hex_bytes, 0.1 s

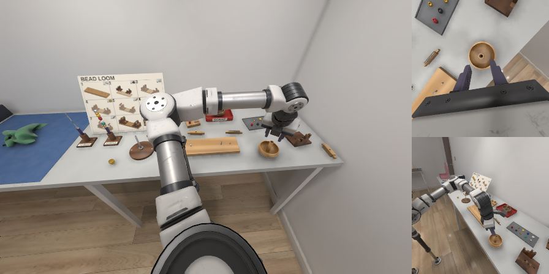R 285 396 419, 20 94 29, 84 -1 -54, 42. Camera 519, 0 69 72, 100 0 0

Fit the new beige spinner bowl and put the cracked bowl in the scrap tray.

7FB80B85A7F97F88039E0
